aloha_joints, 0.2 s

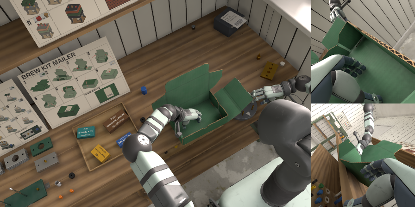R joints 71 77 60 81 -25 -59 -115, 424 -336 885, 29 56 -78, 24 74 62, 62, tips 12 2 104, 18 77 105, 3 76 105, -10 78 102. L joints 97 9 48 77 13 -26 -100, 498 -36 865, 1 0 -100, 6 100 0, 59, tips 13 -4 105, 18 -75 105, 4 -76 105, -10 -79 103. Torso joints 772. Base. Camera 3 256 2030, 50 -15 -85, -48 -87 -13
[1.695, 0.162, 0.837, 1.337, 0.223, -0.453, -1.739, 0.73, 0.013, -0.004, 0.105, 0.018, -0.075, 0.105, 0.004, -0.076, 0.105, -0.010, -0.079, 0.103, 1.232, 1.351, 1.039, 1.421, -0.441, -1.030, -2.004, 0.76, 0.012, 0.002, 0.104, 0.018, 0.077, 0.105, 0.003, 0.076, 0.105, -0.010, 0.078, 0.102, 0.772, 0.000, 0.000, 0.000]

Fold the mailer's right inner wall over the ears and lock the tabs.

[1.673, 0.159, 0.827, 1.322, 0.221, -0.453, -1.747, 0.80, 0.013, -0.002, 0.105, 0.018, -0.078, 0.105, 0.004, -0.078, 0.105, -0.010, -0.078, 0.103, 1.591, 1.342, 0.856, 1.475, -0.083, -1.062, -2.212, 0.76, 0.012, 0.002, 0.104, 0.018, 0.076, 0.105, 0.003, 0.076, 0.105, -0.010, 0.077, 0.102, 0.771, 0.000, 0.000, 0.000]
